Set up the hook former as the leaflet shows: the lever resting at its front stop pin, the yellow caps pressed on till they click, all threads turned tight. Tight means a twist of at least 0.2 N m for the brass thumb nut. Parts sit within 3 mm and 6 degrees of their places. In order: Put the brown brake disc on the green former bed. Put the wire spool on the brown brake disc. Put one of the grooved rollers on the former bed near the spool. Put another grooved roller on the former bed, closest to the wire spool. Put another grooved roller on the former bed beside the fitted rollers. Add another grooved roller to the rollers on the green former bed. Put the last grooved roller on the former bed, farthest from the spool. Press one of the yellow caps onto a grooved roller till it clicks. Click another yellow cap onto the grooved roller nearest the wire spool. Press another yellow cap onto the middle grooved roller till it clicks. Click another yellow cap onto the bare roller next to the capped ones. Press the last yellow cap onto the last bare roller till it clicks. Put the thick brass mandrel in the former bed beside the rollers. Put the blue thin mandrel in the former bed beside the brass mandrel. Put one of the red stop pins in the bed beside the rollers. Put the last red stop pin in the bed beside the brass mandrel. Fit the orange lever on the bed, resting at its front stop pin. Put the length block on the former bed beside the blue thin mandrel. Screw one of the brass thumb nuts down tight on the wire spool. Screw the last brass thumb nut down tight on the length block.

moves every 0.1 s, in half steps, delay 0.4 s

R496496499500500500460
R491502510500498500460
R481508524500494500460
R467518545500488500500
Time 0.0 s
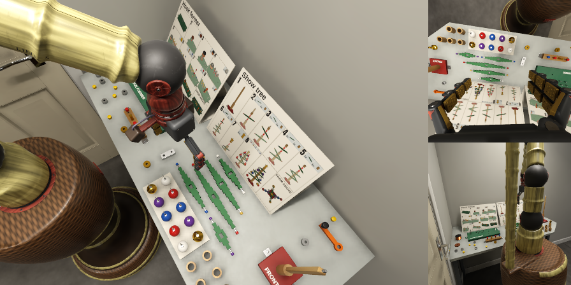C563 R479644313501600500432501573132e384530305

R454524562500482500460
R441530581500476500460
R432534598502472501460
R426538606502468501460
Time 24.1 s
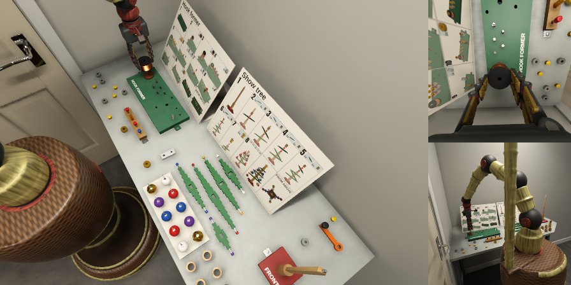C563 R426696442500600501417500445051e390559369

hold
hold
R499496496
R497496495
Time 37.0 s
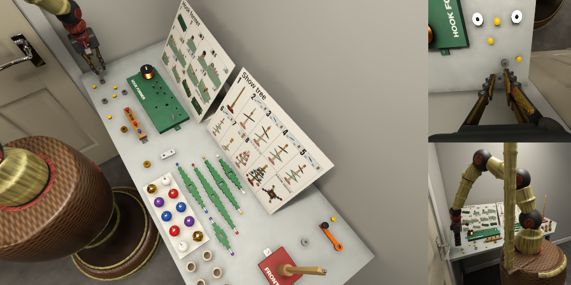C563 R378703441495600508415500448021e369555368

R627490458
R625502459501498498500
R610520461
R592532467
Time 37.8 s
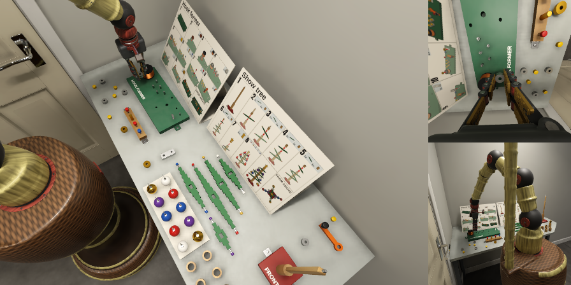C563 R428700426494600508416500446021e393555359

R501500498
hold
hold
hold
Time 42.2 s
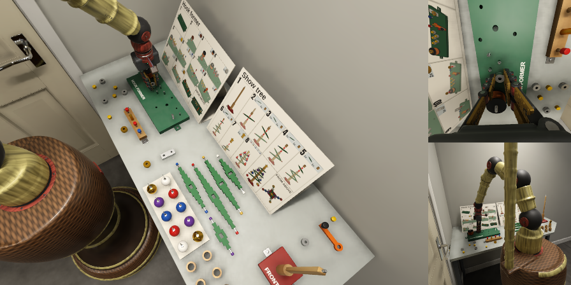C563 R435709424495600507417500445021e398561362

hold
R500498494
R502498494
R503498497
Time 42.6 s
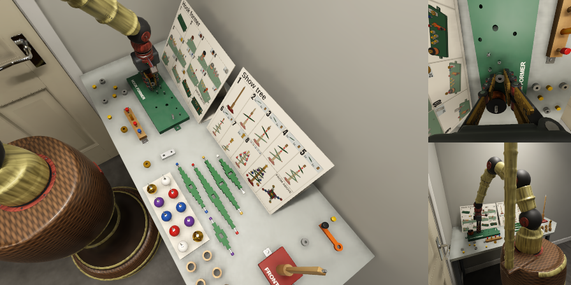C563 R434710424495600507417500445021e398561362

R502498499
R501500498
R499502498
R499504498
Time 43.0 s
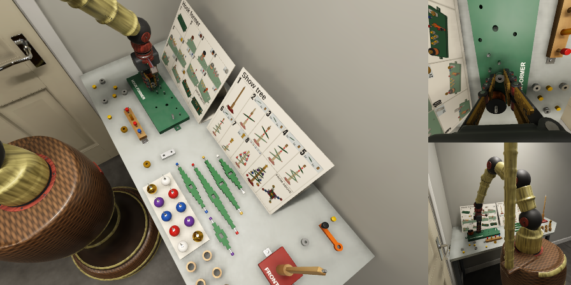C563 R435710423495600508417500445021e399561362

R499506498
R499508498
R499508498
hold
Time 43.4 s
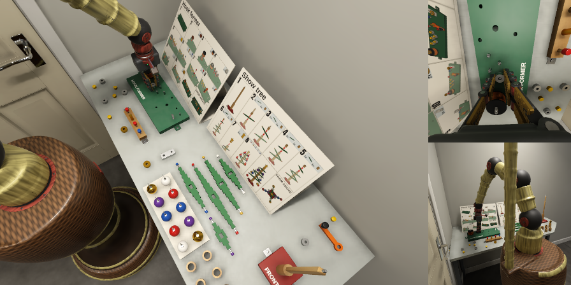C563 R435711423495600507417500445021e399562363

R499496498
hold
hold
R501496496
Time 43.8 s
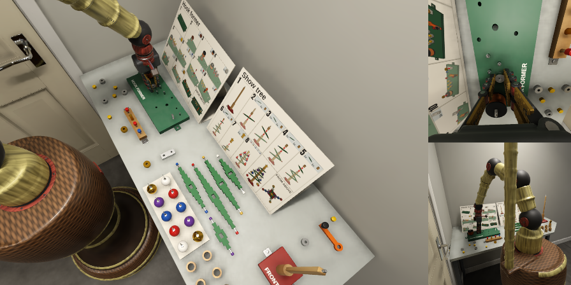C563 R435712424495600508417500445021e399563363

hold
hold
R499496498500500500510
R499496498500500500506
hold
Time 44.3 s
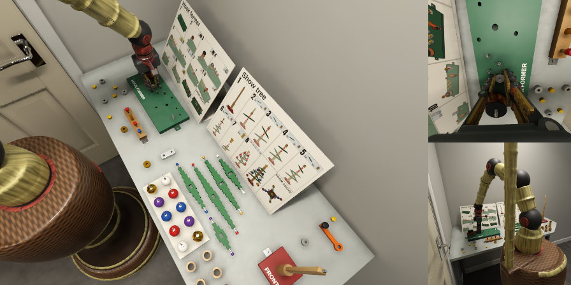C563 R435712423495600507417500445021e399563363

hold
hold
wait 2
R501482498
R499466498500502500513
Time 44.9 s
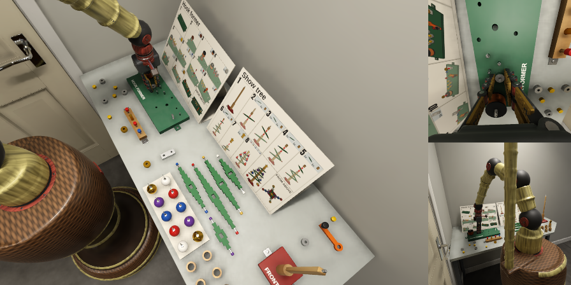C563 R434712424495600507417500445027e399562363

R485458500500512500500
R468462502498524499500
R448468509496542501500
R430476512495556503500
R411486515495572503500
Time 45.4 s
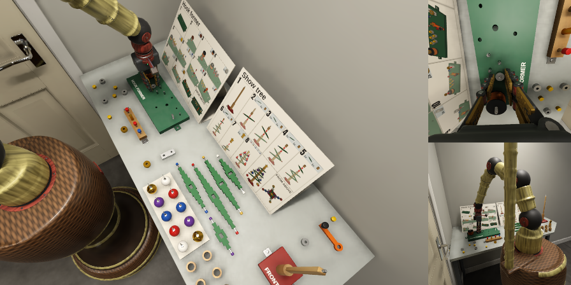C563 R434708424495600507416500446027e397559361

R396492515493584502500
R390494518493590502500
R389498520493592502500
R389502520496592501500
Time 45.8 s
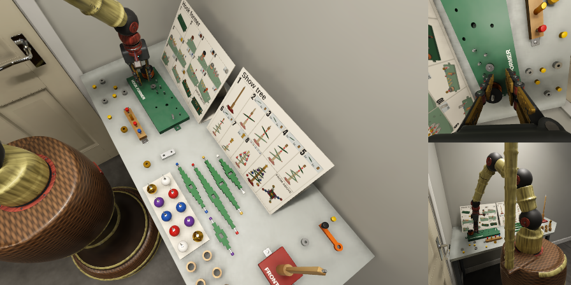C563 R422703426497600506403498477038e388555361

R391506518496592501500
R398508516496584501500
R411508513498574501500
R430510512498560499500
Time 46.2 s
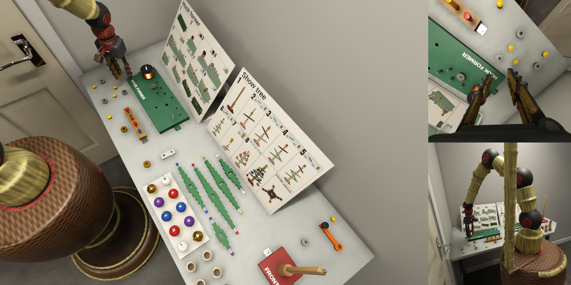C563 R399703431499600503409498541040e376553364

R448510507500544500500
R470508502499526502500
R488506499
hold
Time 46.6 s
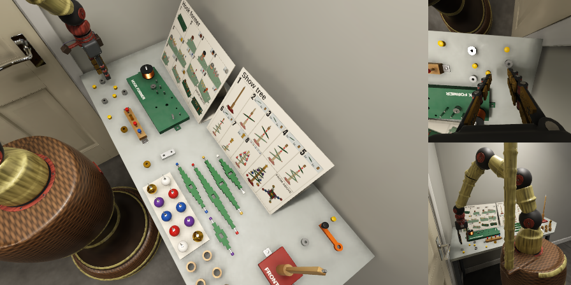C563 R378705435501600501446500584040e366555369

R501500498
hold
hold
hold
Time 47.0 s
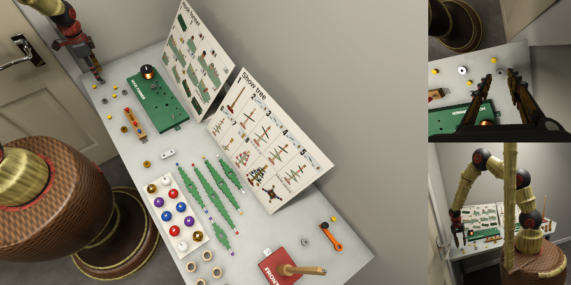C563 R373708436501600500461501592040e365556370

R501506498
R501516498
R501524496500502500500
R501526498
R501526498
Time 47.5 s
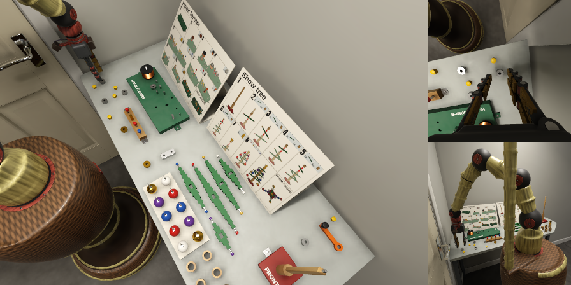C563 R373708436500600500460500592040e365557371

R501524498502500501460
R501516496
R501508496
hold
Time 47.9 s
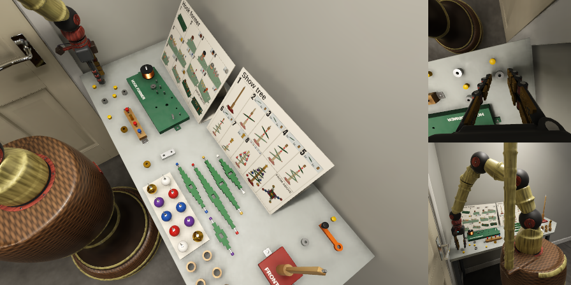C563 R373714436500600500461500592040e365561374

R499498498
hold
hold
hold
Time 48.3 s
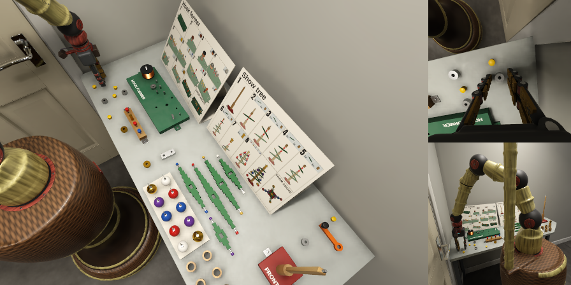C563 R373717436500600500461500592038e366562375

hold
hold
hold
hold
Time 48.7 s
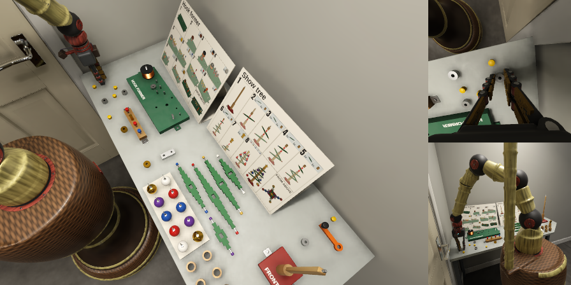C563 R373717436500600500461500592022e365562375

R501482496
R503468497500502500500
R516452496500512500500
R533448494500528500500
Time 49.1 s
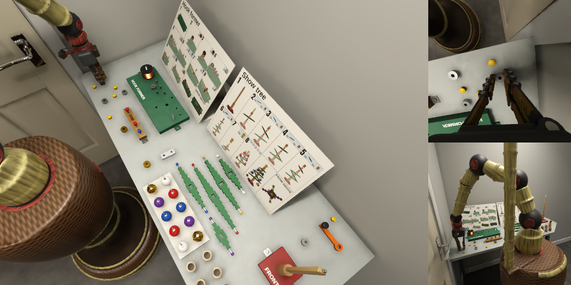C563 R373717436500600500461500592021e365562375

R555444494500546500500
R576442496498560499500
R597444493498576499500
R612450491499590498500
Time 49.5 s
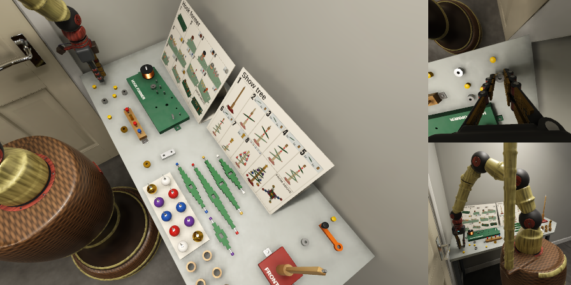C563 R376709435500600501470499595021e367557371

R619458489499598498500
R621464489499598498500
R619478489499598498500
R617488490501596498500
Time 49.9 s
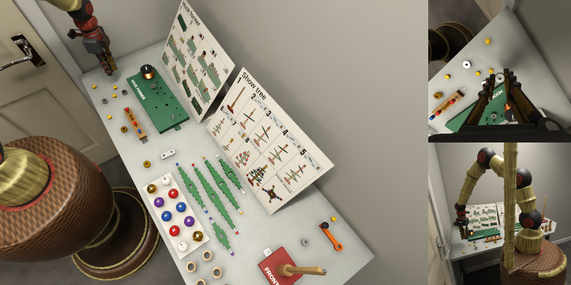C563 R396699434499600500523500597021e375553365

R604504491501584498500
R587520493499570498500
R564534494499554496500
R545542496501538496500
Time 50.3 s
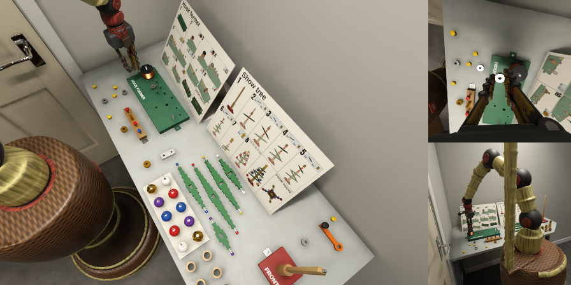C563 R421694432499600500581501558021e387554363

R522540496501520498500
R505532495
R499520496
R499510498
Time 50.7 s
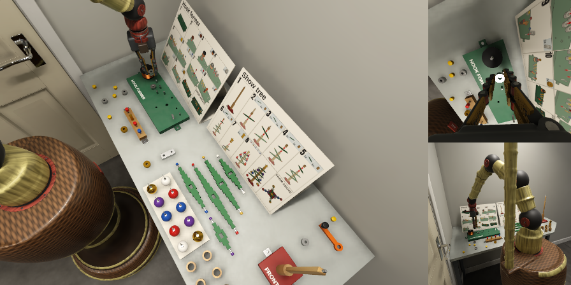C563 R436700431500600500598500520021e395559366

hold
hold
hold
R499496496
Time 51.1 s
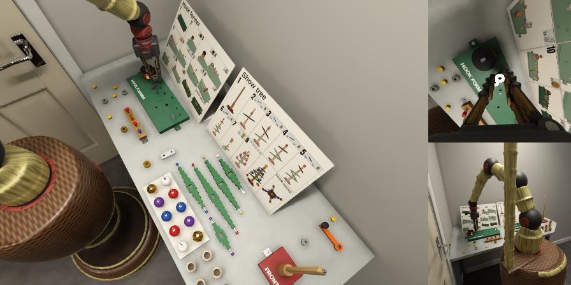C563 R437706431500600500598500517021e397562368

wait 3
R501498498
R499500498
R499504498
R499506498
R501506498
R501504498502500499500
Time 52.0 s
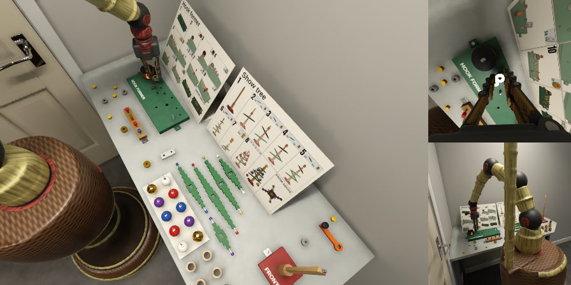C563 R437706431500600500598500517021e397563368

R501504496
R499506496
R499504498
hold
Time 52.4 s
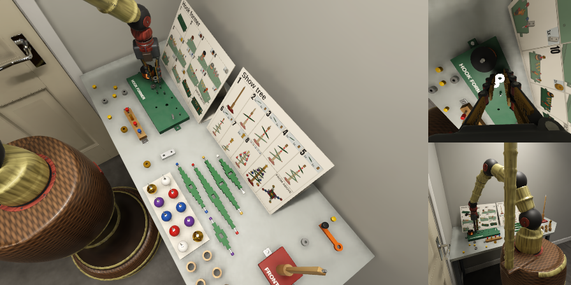C563 R436708431500600500598500518021e398564369

R501498496
R501498496
hold
hold
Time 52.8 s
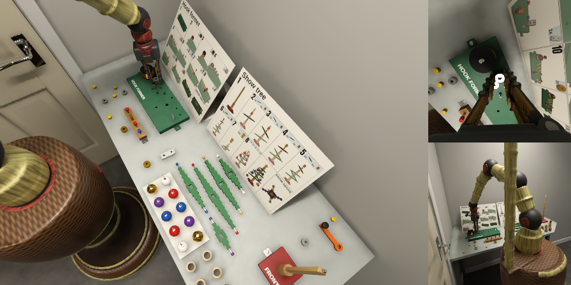C563 R436709431501600501598499517021e398564369

hold
hold
R501500498
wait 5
R501502496
hold
R502502499
R502502501
R500502500
R498502499
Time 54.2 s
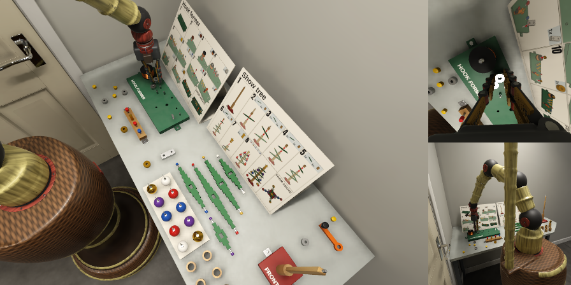C563 R437709431500600501598500518021e398564369

hold
R497504497
hold
R499506498
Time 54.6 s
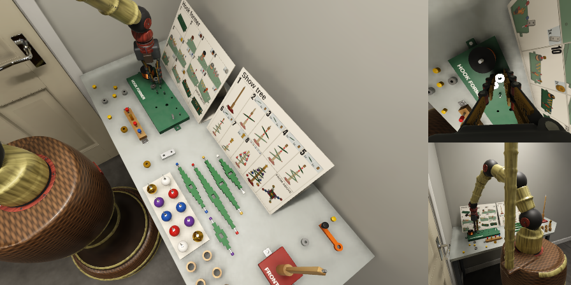C563 R437709431500600500598500517021e398565369

R499510498
R499496498
hold
hold
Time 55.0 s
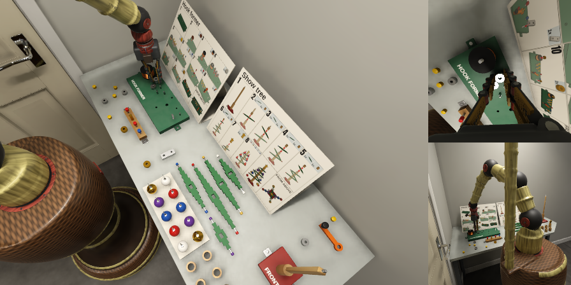C563 R437709431501600500598499517021e398565369

hold
hold
hold
hold
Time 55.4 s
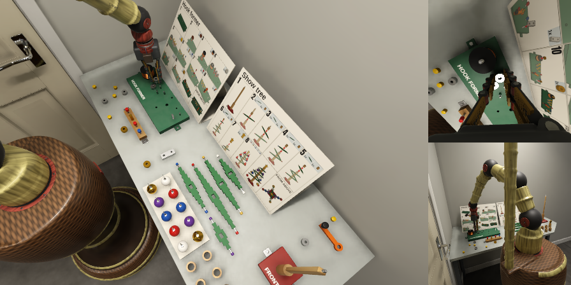C563 R437709432500600500598500518021e398564369

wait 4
R501498498
R502498501
hold
R500496500
R498496499
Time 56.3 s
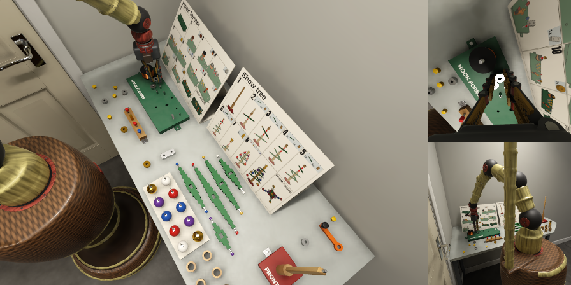C563 R437709431500600501598499518021e398564369

R497496497
hold
R497498495
R500498494
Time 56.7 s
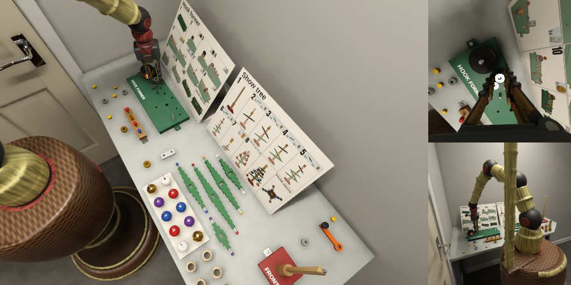C563 R437710432500600500598500517021e398565369

hold
R502496494
R504496495
R503498497
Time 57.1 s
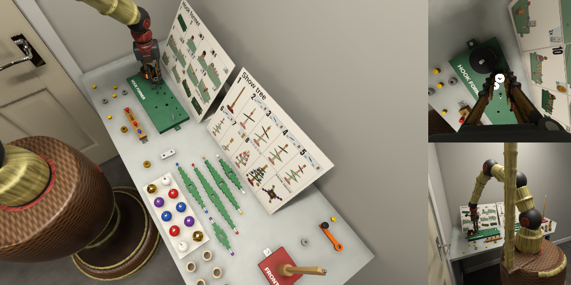C563 R436710431501600501598499518021e398564369

R502498499
R501500498
R499502498
R499504498
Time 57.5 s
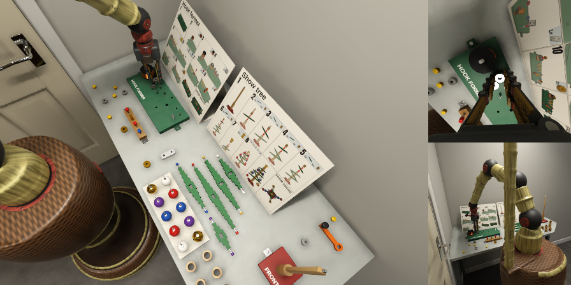C563 R437710431500600501598500518021e398564369

R499504498
R501504498
R501504498
R501504496
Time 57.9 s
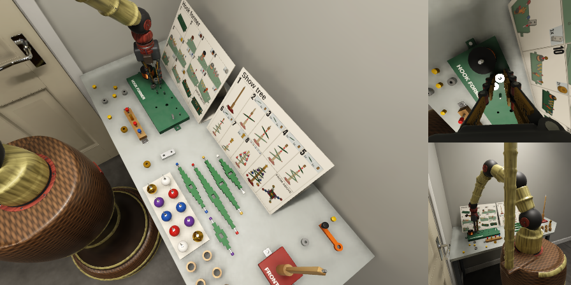C563 R437711431500600500598500518021e398565369

R499504496
hold
hold
R501496498
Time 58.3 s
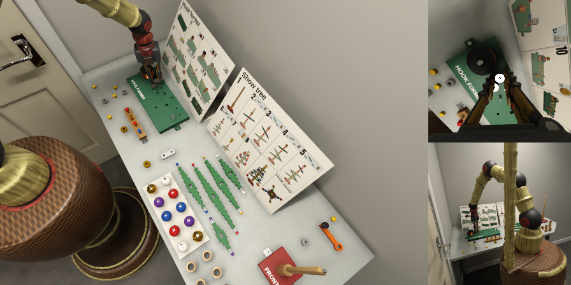C563 R437712431500600500598500518021e398566370

hold
hold
hold
R501496498500500500510
R501496498500500500506
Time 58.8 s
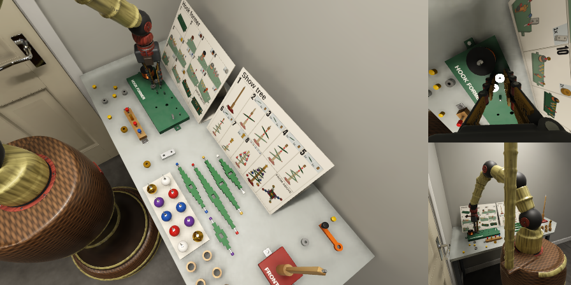C563 R437712432500600500598500518021e398566370

hold
hold
R499496496
hold
R499490498
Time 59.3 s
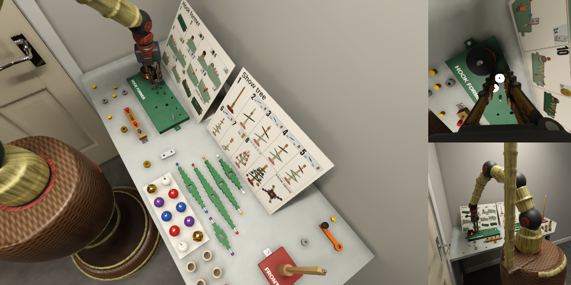C563 R437712432500600500598500518024e398566370

R499474498
R494452498
R479430501
R457420505
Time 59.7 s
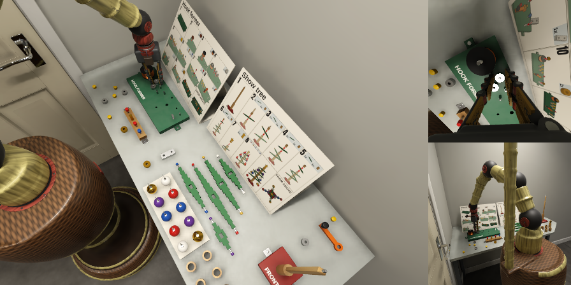C563 R437712431500600500598500517027e398566370

R435424509
R423440510
R418462513
R425482511
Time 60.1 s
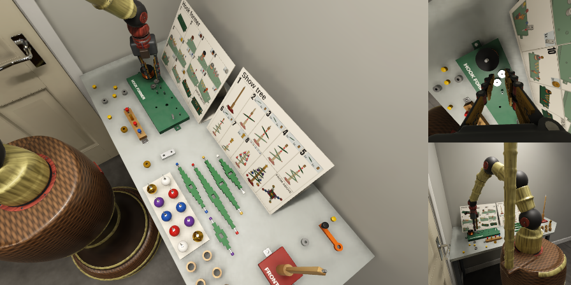C563 R432700432501600501598499517027e393558365

R442496509
R462504504
R482508499
R495508496
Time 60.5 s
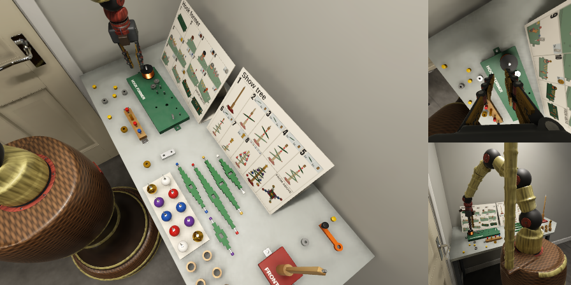C563 R416691435501600501598499517027e383552363

hold
hold
hold
B500498500
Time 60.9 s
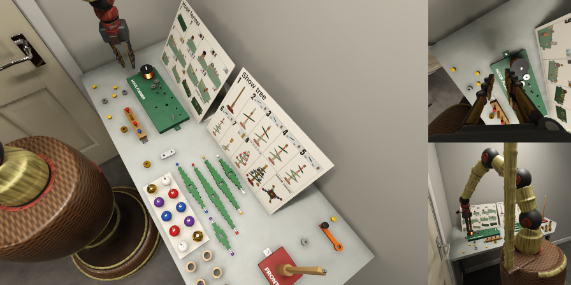C563 R411693436501600500598499517027e381553364

B498491500
B495481500
B493469500
B491458500
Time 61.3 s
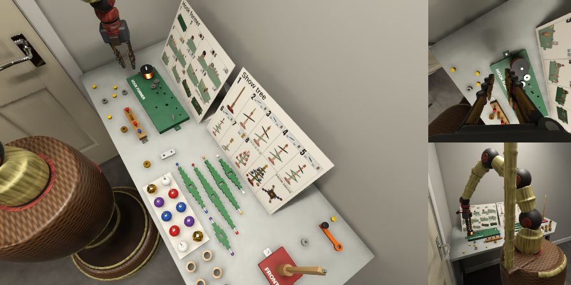C563 R411693436500600500598500517027e382553364

B489449501
B487442501
B486437500
B486435500
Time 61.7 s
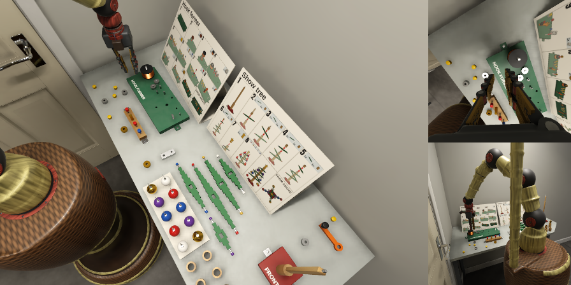C563 R417693425500600500598500518027e388552352

B486435500
B486438500
B487443500
B489449501
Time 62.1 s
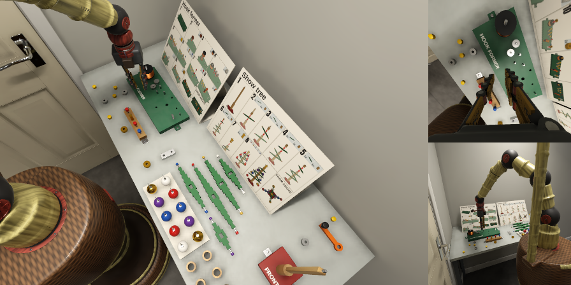C563 R430693403500600500598500518027e401553330

B491458501
B493469500
B496480500
hold
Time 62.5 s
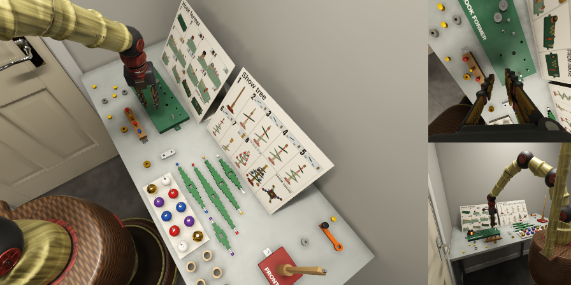C563 R443693382500600501598500518027e414553310

hold
hold
hold
hold
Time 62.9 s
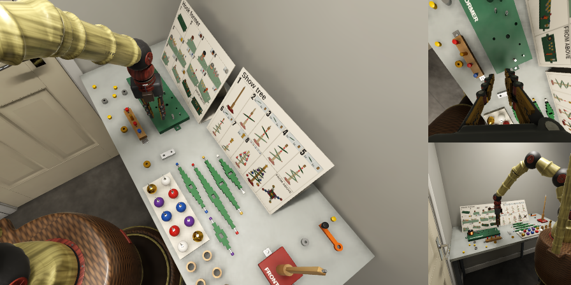C563 R448693373500600501598500518027e419553302

hold
hold
hold
R496498499500498500513
